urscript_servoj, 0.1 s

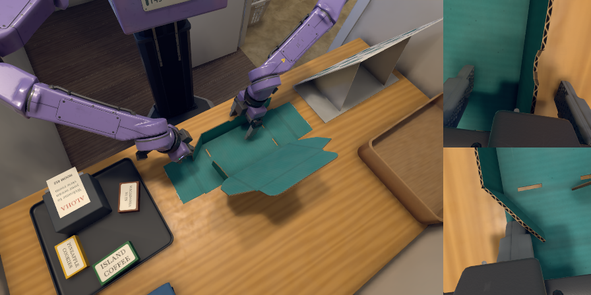R joints 89 50 66 106 -63 -56 -33, 455 -124 37, -3 42 -91, 100 8 0, 0. L joints 81 40 72 109 -82 -70 1, 431 78 16, 2 -20 -98, -100 -1 -2, 94. Torso joints 766. Base. Camera 748 -216 713, -35 25 -90, 46 89 7
servoj([1.5509, 0.8781, 1.1462, 1.8495, -1.1037, -0.9690, -0.5816]) # right
rq_move(255) # right
servoj([1.4217, 0.6957, 1.2648, 1.8987, -1.4354, -1.2139, 0.0125]) # left
rq_move(0) # left
set_torso([0.766])
set_base([0.000, 0.000, 0.0000])

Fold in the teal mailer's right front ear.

servoj([1.5321, 0.7204, 1.1917, 1.6742, -0.9708, -1.0446, -0.5965]) # right
servoj([1.4064, 0.6814, 1.2658, 1.8622, -1.3909, -1.2152, -0.0286]) # left
set_torso([0.764])
set_base([0.000, 0.000, -0.0002])
